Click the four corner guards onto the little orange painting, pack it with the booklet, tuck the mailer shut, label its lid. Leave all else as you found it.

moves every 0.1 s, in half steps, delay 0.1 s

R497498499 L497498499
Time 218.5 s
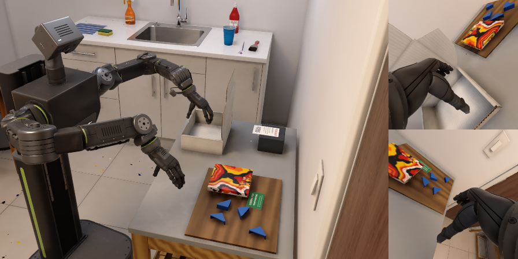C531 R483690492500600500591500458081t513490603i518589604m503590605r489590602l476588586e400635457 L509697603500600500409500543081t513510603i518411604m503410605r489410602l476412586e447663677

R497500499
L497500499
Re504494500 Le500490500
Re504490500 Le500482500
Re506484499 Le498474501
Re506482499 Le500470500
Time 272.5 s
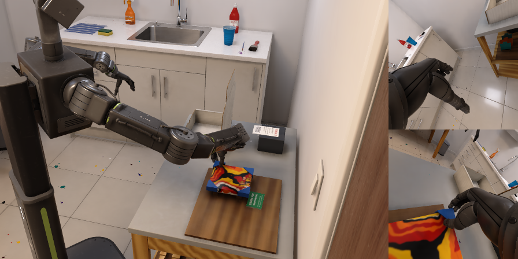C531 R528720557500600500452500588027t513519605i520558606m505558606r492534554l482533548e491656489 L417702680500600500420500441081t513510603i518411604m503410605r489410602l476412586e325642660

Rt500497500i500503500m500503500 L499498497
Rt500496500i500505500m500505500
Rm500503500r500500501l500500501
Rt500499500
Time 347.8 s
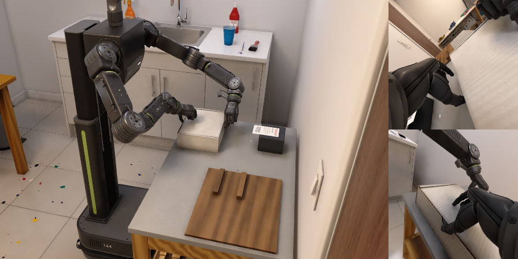C531 R498713636513592537594477525036t513506605i513573605m505537559r491534552l482533547e444672543 L543718627494597475524526594037t513495604i513427605m505463563r492466556l482467550e503667710

R498450501m500500502r500500502l500500501 L508428499
R499468503l500500501 L506434500
R499482503l500500501 L502448499
Rr500500501 L500466500
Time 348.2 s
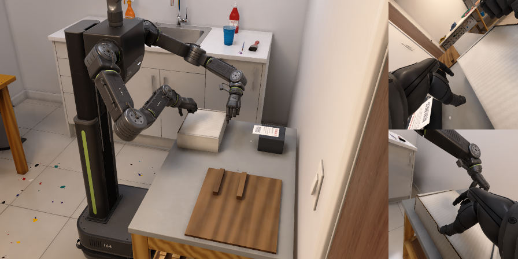C531 R498705636513592537594477525039t513504605i513574605m505537562r491534554l482533549e446669543 L545708627494597475524526594037t513495604i513427605m505463563r492466556l482467550e505663712

R498494501l501500501
L498492501
Rr500499501 L498496501
hold
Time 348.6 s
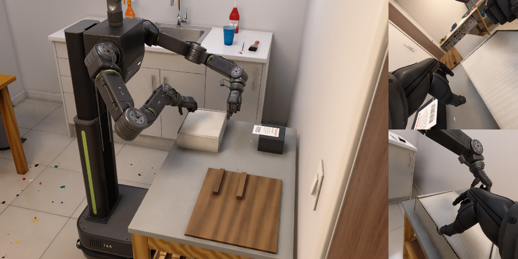C531 R498704636513592537594477525039t513503605i513574605m505537562r491534555l482533550e446669542 L545705627494597475524526594037t513495604i513427605m505463563r492466556l482467550e505662712

hold
Li500499500
Lt500503501i501496501m500500507r500500502
Lt500507500i502491500m499495522r499501516l501502508
Lt500512500i504490500m498473539r498484539l500496528
Lt501509500i504489499m499455535r497458544l497471540
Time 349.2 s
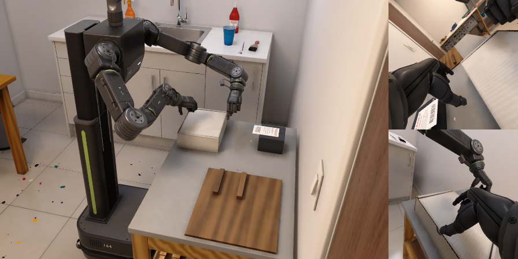C531 R498704636513592537594477525039t513503605i513574605m505537562r491534556l482533550e446669542 L545705627493597475524526594050t512501605i515418606m504459585r491467573l483470560e505662712

Li502493499m500458521r499448530l492448528
Lt500505499i501496499m499475505
Lm499488500l497470495
Lm499491499r500491498l501489496
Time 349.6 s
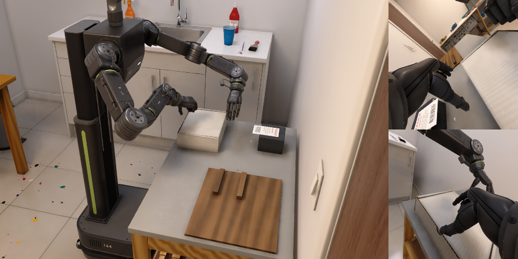C531 R498704636513592537594477525039t513503605i513574605m505537562r491534556l482533550e446669542 L545705627493597475524526594081t513509604i517411604m503417606r490416603l475418589e505662712

Rt500499500i500499500 Lt500499500i501501500m500500499r499497499l501503501
R500498494503504501500t500503500i500495500 L500498500499496498500t500492501i500507501m500508499r499504499l501510504
R505498482503508503500 L502496499497490499500t500487501i500512501m500512500r500511500l500507503
R512496454509516508500i500495500 L508494498492478496500t500486500i500514500m500512500r500511500l500506502
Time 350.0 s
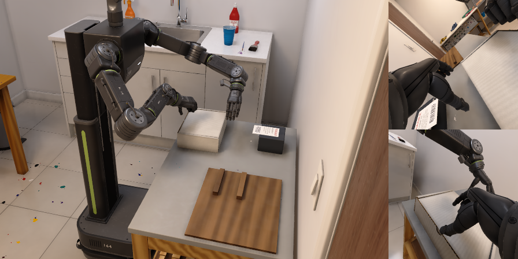C531 R499704636513592538595477523036t513505605i513571605m505537562r491534556l482533550e445669542 L545705627494597475522526594071t513503604i517418605m503421605r489418602l477423590e505662713

R520492426513528513500t500502500i500495500e464466461 L513494496487462494500t500488500i500512500m500512500r500512500l500508501e493504536
R528490398517538520500t500502500i500495500 L521494493484450490500t500488500i500512500m500512500r500511500l500514501e488504546
R533488382520544523500t500503500i500495500 L525492492484440488500t500486500i500513500m500512500r500512500l500514500e488502546
R535488375523546524500i500495500 L527492491482436489500t500487500i500512500m500512500r500512500l500510500e490498541
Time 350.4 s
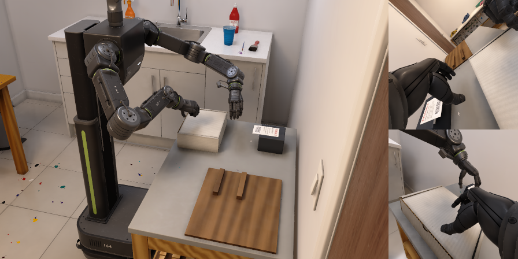C531 R503703622512589543599485505031t513507605i513565605m505537562r491534556l482533550e438663535 L549704625505595469501531595041t513488605i517434605m503435605r489433602l477436592e503662719

R534488378522546522500t500503500i500495500 L529490491479434488500t500499500i500501500m500501500r500507500l500502500e494494533
R529488396519538519500t500503500i500495500 L525490488479436488500t500497500i500501500m500501500r500507500l500502500e488508523
R521490424513530515500t500504500i500495500 L522488484477438487500t500499500i500503500m500503500r500503500e474548504
R514494451t500504500i500495500 L522488482477438487500t500496500r500503500
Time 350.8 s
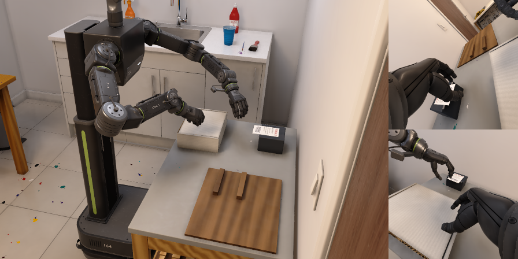C531 R508701605512585551598497482024t513511605i513559605m505537562r491534556l482533550e431656529 L554703623523591465470541586030t513482605i517439605m503440605r489442602l476440592e502664723

R507496475504510505500t500505500i500495500 L524488484477436487500t500496500i500505500
Rt500505500i500495500 L530488488479432486500t500495499i500502499m500501499
Rt500506500i500495500 L534490493479430486500t500499500i500501500m501500500
Rt499506500i500494500 L534492493481428485500t500499500m500499500
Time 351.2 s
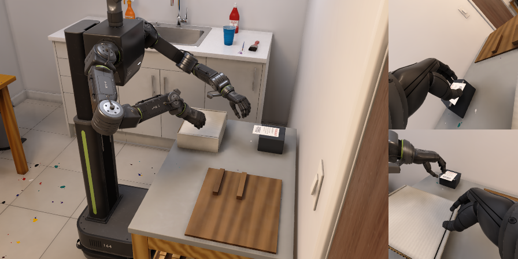C531 R509701601512585552597500477016t513516605i513553606m505537562r491534556l482533550e429655529 L559701620541584465447553566021t513477604i517443605m503444605r489443602l476441592e491682716

Rt499506500i500494500 L534494493481428487500m500500501
R498500501t499506500 L532496494481430487500e426562381
Rt500506500 L529498493482432489500e448536391
Rt500507500 L523498493486444490500e470514415
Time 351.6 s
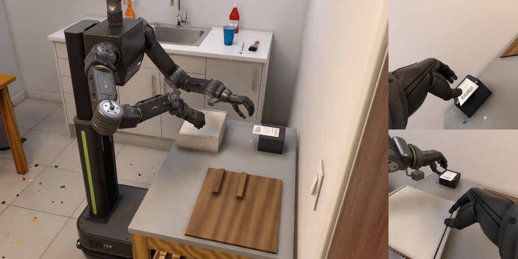C531 R509701601512585552597500477006t512523605i513548606m505537562r491534556l482533550e429654529 L565700619557578474431563537022t513478604i517443605m503443606r489443602l476441592e479694699

Rt500507500 L517496494489458491500e486502437
Rt500503499i500498499 L510496497494472494500e495498459
Rt500502500i500500499
Rt500502500i500501500
